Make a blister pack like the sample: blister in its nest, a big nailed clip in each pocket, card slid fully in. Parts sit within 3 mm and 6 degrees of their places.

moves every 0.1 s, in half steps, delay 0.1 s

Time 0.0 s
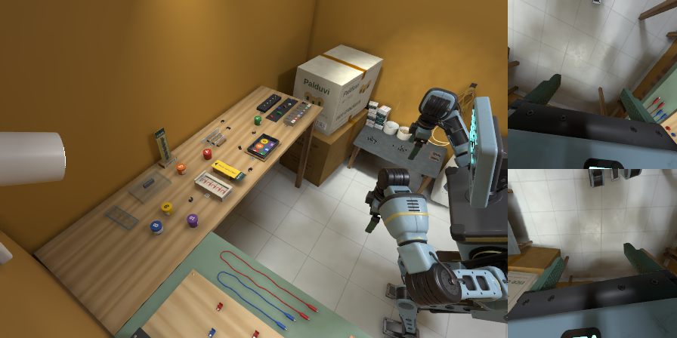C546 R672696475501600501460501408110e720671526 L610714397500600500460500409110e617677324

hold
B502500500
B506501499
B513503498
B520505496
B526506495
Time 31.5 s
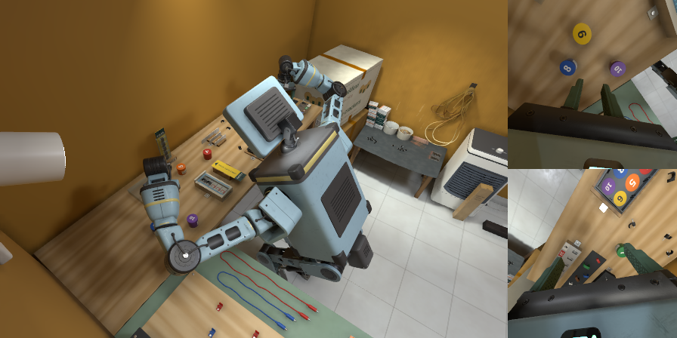C546 R540710585500600500404500471110e609690580 L420721413500600500600500504034e449698349

B493494530
B491491542
B490488553
B488487562
B486486569
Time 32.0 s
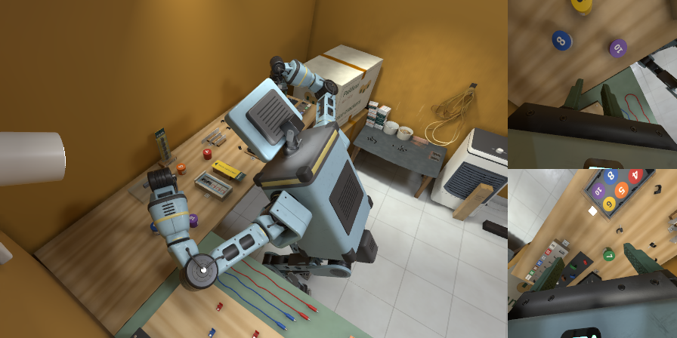C546 R525710581500600500409500458110e591690587 L431721394500600500598500518034e472698332

B485484574
B485483577
B485484577
B486485574
B486485570
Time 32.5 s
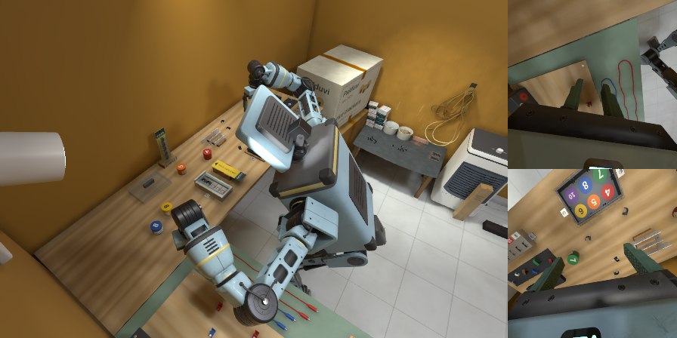C546 R499710567500600500424500435110e560690590 L460721360500600500590501545034e517698312

B488486563
B489489554
B491491543
B494494532
B497496519
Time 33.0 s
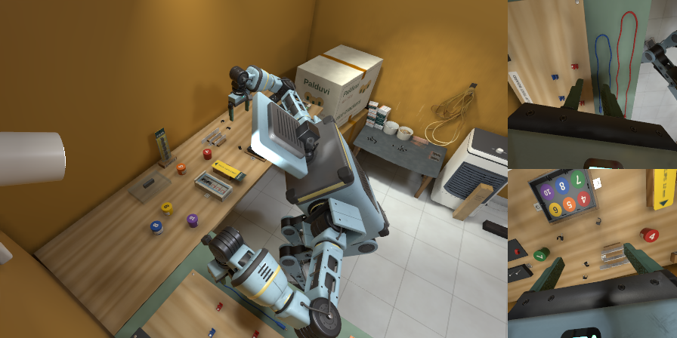C546 R482710551500600500440500420110e539690588 L488721341500600500578501563034e549698307

hold
hold
hold
hold
hold
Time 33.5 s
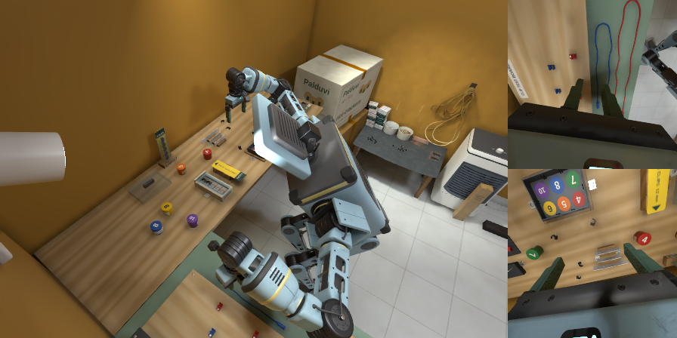C546 R480710550500600500441500419110e538690588 L489721340500600500577501564034e550698307

hold
E489499
E464494
E430488
E398483
E377480
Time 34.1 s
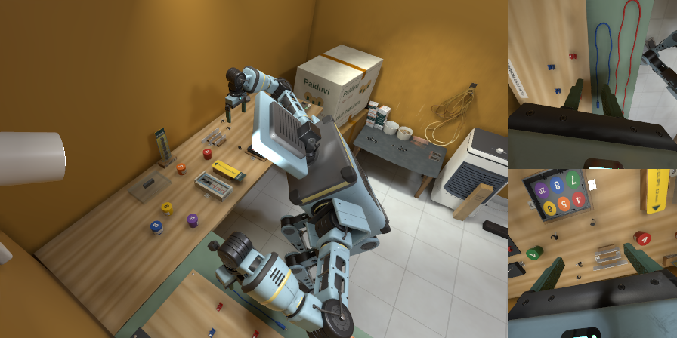C546 R480710550500600500441500419110e538690588 L489721340500600500577500564034e550698307

E371479
E383480
E410485
E446491
hold
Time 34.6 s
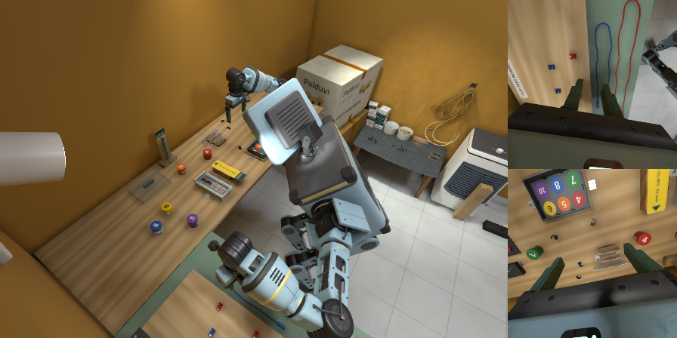C546 R481710550500600500441500419110e538690588 L489721340500600500577501564034e550698307

hold
hold
hold
hold
hold
R492514520500510500460
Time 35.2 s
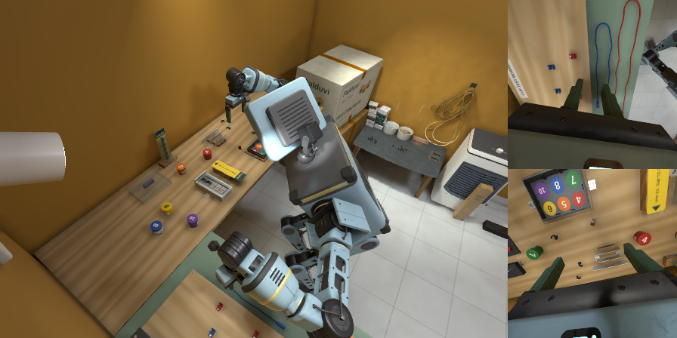C546 R480710550500600500441500419110e538690588 L489721340500600500577501564034e550698307

R482528538500524500460
R475540554500542500460e503532508
R472544562500558500460e503534508
R471544564500568500461
R471542561500570500500
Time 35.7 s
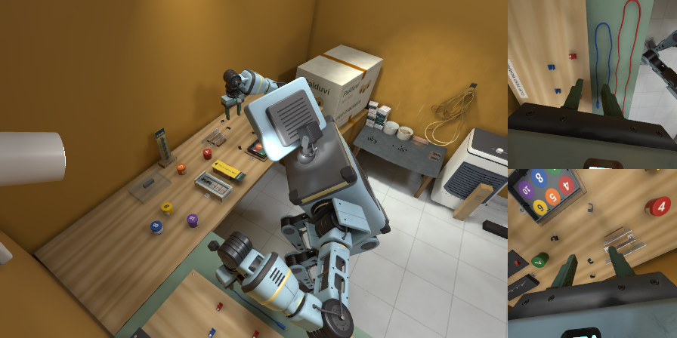C546 R474720564500600500413500451044e539697590 L489721340500600500577501564034e550698307

R473542558500570500500
R473542558500570500500
R472542560500570500500
R472546560501570501500
R476550555501562501500
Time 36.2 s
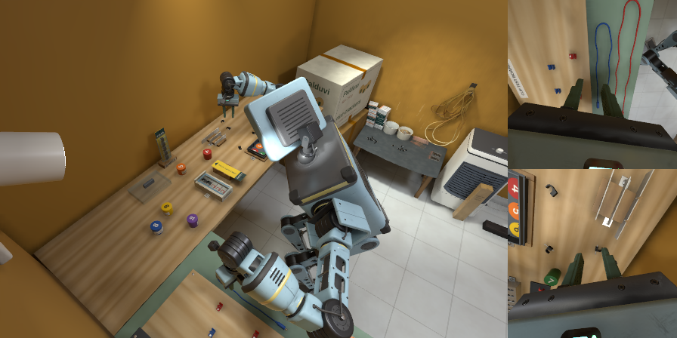C546 R467732580500600500401500514034e539700590 L489721340500600500577501564034e550698307

R479552547500552500500
R486544531500534500500
R493534513500516500500
R499518504501506501500
hold
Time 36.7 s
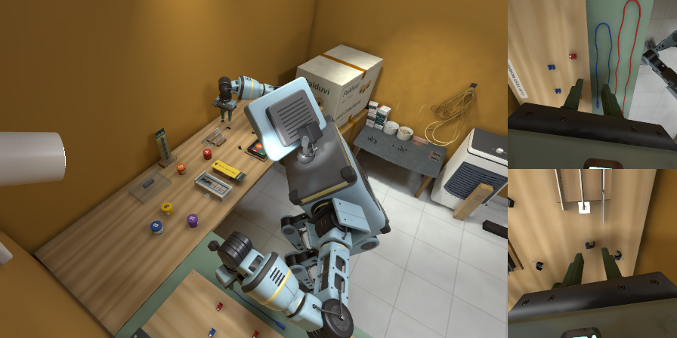C546 R464742587500600500409500541034e539703590 L489721340500600500577500564034e550698307

hold
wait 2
R503522500
R507544501
R510548501
R507540501499502499500
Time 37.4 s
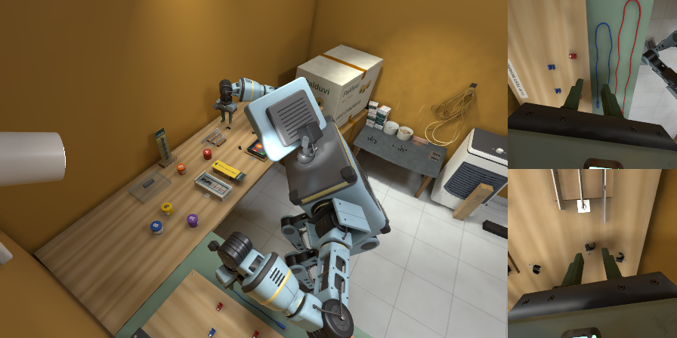C546 R465748587500600500409500541034e541705591 L489721340500600500577500564034e550698307

R504532499
R501526499
R500524500
R501522501
R500512500
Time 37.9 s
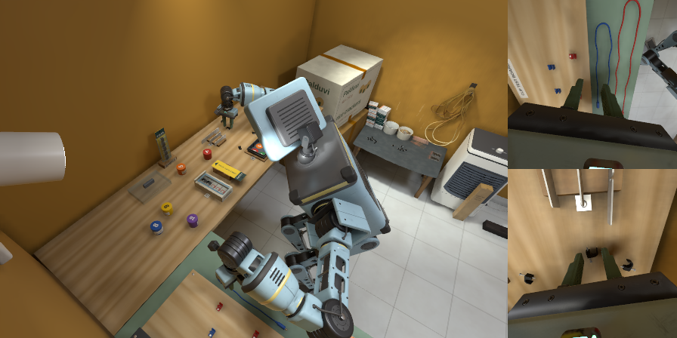C546 R466756587501600500409501542034e542707592 L489721340500600500577501564034e550698307

hold
R500500500
hold
R500500500500500500485
R500500500
hold
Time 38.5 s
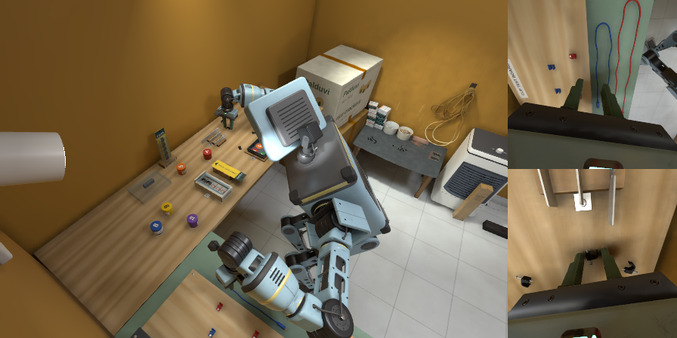C546 R466757587500600500409501542022e542707592 L489721340500600500577501564034e550698307

hold
R500496500
R500474500500500500496e500488500
R499446496e497480497 Le501494501
R498420479500502500500
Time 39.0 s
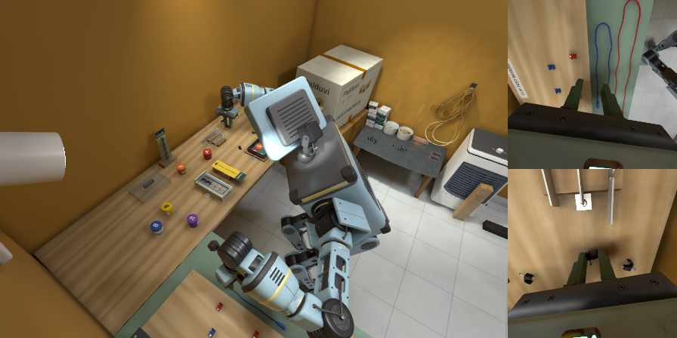C546 R466751587500600499409500542022e542704591 L489721340500600499577501564034e551697307

R497412458
R494430424500504500500
R491462395500504500500
R489486383500504500500
R489496377499504499500e457480478
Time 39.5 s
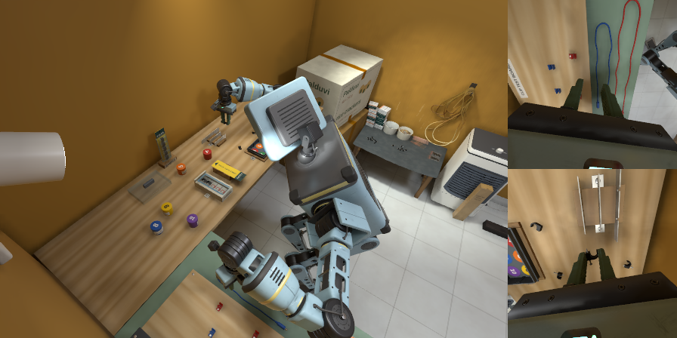C546 R463736562500600500411500545022e535700588 L489721340500600499577501564034e551697307

R488500376499506499500e453478473
R489500377500506500500e449480469
R489502377500506500500e442484462
R489500377e438482455
R489500377497504500500e437482449
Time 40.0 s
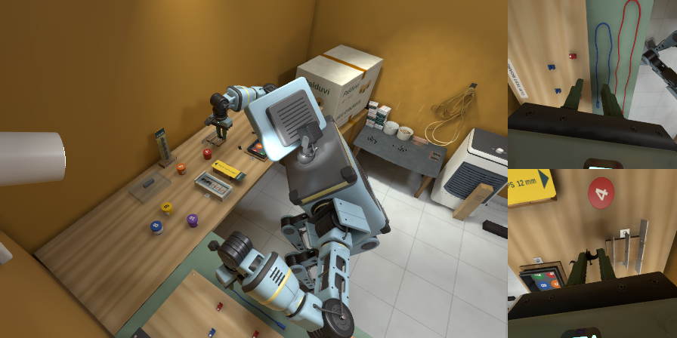C546 R460736532500600501413500549022e520695579 L489721340500600499577500564034e551697307

R489500377499506501500e439476442
R489502377500506500500
R488500378500506500500
R488500378
R491500378497504500500
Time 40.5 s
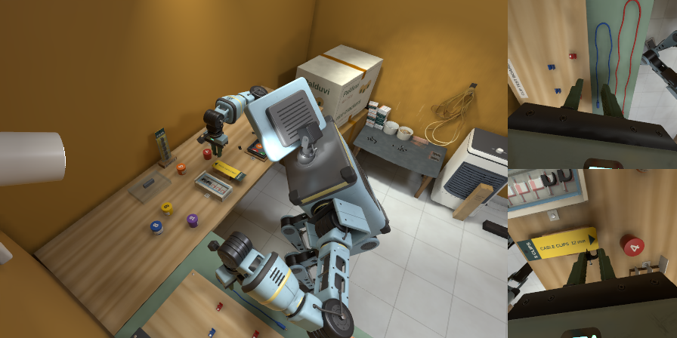C546 R457736496500600501416500554022e503690560 L489721340500600499577501564034e551697307

R491500378499504501500e450484411
R489504380500504500500e454484404
R491512393500504500500e461496411
R492524411e471504427
R494530443
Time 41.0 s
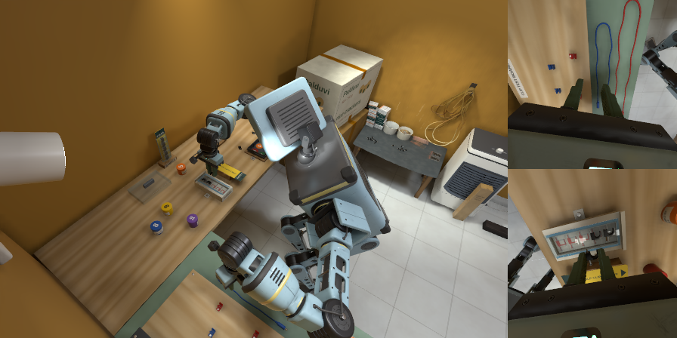C546 R455739470500600501418500557022e491688537 L489721340500600499577500564034e551697307

R497528475
R499520493
hold
hold
hold
hold
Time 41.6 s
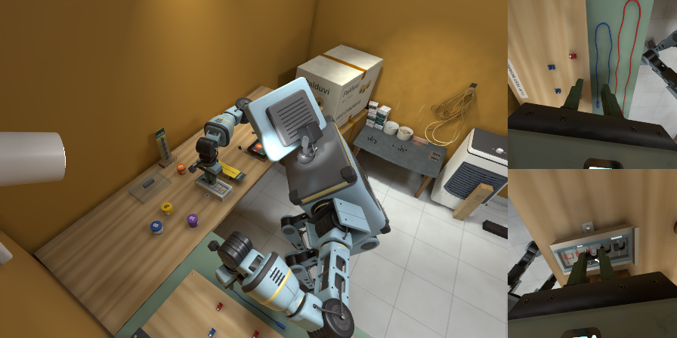C546 R454743466500600501417500556022e490690534 L489721340500600500577500564034e551697307

R501502501
R503506503
R504508504
R503510506
R503510506
R504510504
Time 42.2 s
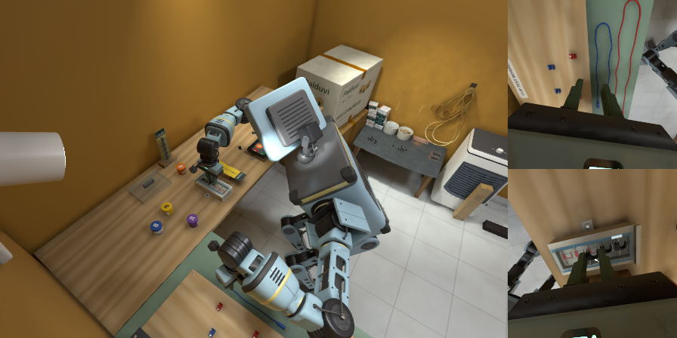C546 R455745467500600501417500556022e490691536 L489721340500600500577500564034e551697307

R504510504
R503512503
R500512503
R501512501
R500510500
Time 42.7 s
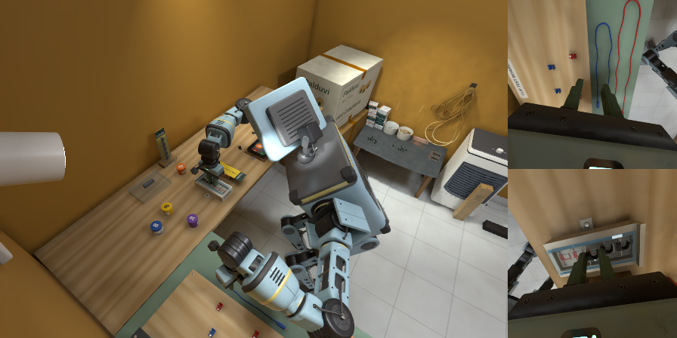C546 R456748468500600501417500556022e490692537 L489721340500600500577500564034e551697307

R500506500
hold
hold
R500500500500500500512
hold
hold
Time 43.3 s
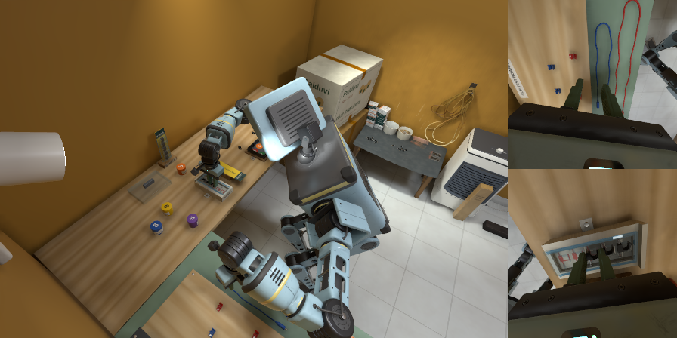C546 R456749468500600501417500556034e490692537 L489721340500600500577500564034e551697307

hold
R501492501
R500470506
R500448520500496500500
R499440552501488499500
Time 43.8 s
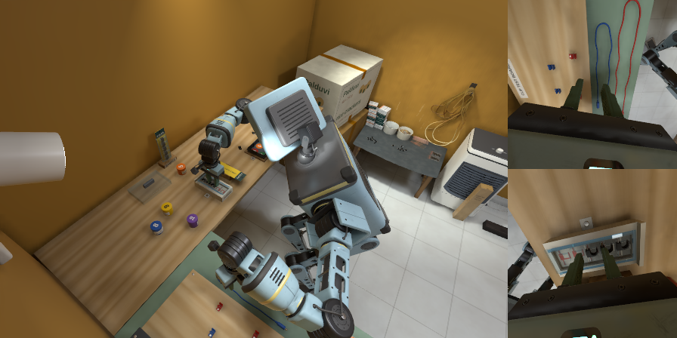C546 R456745469500600501417500556034e491690538 L489721340500600500577500564034e551697307

R500448585501480499500
R501472607503476500500
R501490619503474500500e541500580
R501500622504470499500
R501500622504468499500
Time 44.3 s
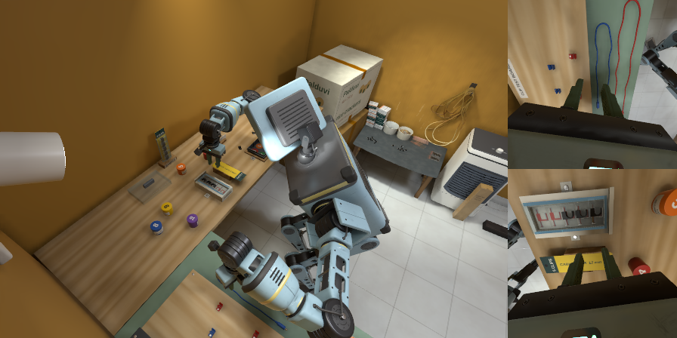C546 R456736495500600502408499538034e501689558 L489721340500600500577500564034e551697307

R499500620504466499500
R498500622506466500500
R501502622506466500500e551510556
R501500622507464499500
R499498620506462500500
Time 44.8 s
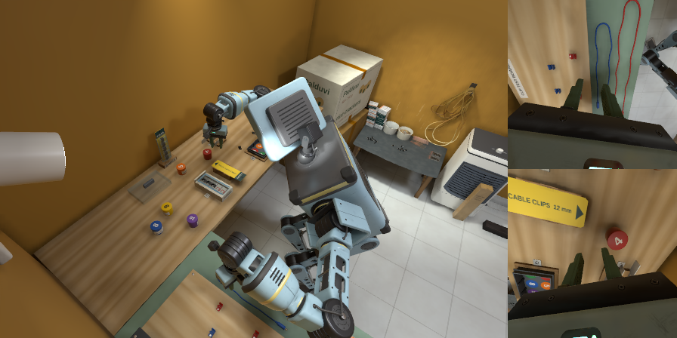C546 R456736527500600506400500508034e515693575 L489721340500600500577500564034e551697307

R498500622506464500500
R499502623507464501500
R499500623506464503500
R499500620504464501500e545508528
R499500620506466500500
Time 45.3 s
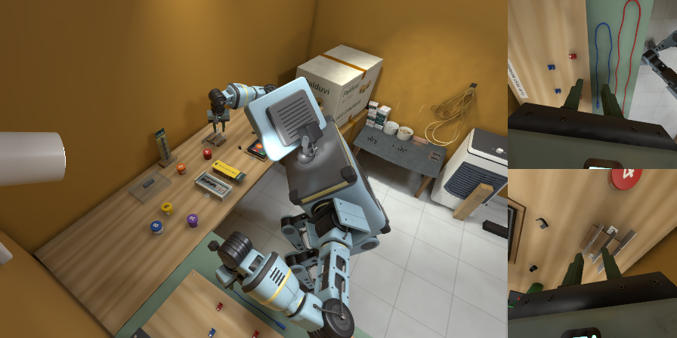C546 R456736560497599510403499474034e529698585 L489721340500600500577500564034e551697307

R499500620506468503500
R498500622506470503500
R499504620504472501500
R499512612504474501500
R499532592504480501500
